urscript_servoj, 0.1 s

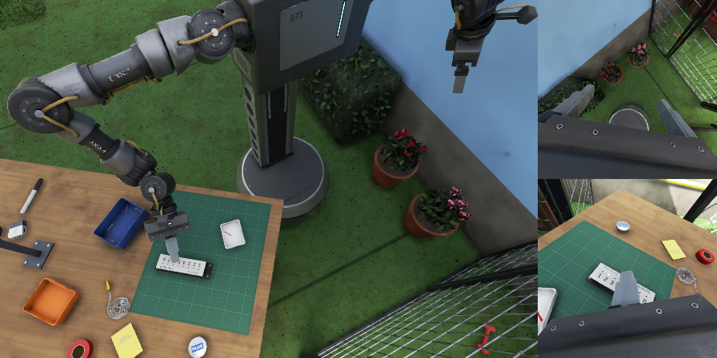R joints 43 94 -110 120 36 -38 59, 371 -596 94, 75 -28 -60, -6 -93 36, 0. L joints 147 18 -126 134 -71 28 -137, 404 267 384, 14 39 -91, 59 -77 -24, 110. Torso joints 742. Base. Camera 651 -423 883, -41 21 -89, 50 87 -3
servoj([0.7454, 1.6433, -1.9200, 2.1013, 0.6330, -0.6648, 1.0235]) # right
rq_move(255) # right
servoj([2.5725, 0.3095, -2.1939, 2.3455, -1.2382, 0.4868, -2.3921]) # left
rq_move(0) # left
set_torso([0.742])
set_base([0.000, 0.000, 0.0000])

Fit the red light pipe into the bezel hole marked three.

servoj([0.7607, 1.6850, -1.8508, 2.1409, 0.4618, -0.6380, 0.7574]) # right
servoj([2.5720, 0.3092, -2.1939, 2.3446, -1.2381, 0.4867, -2.3926]) # left
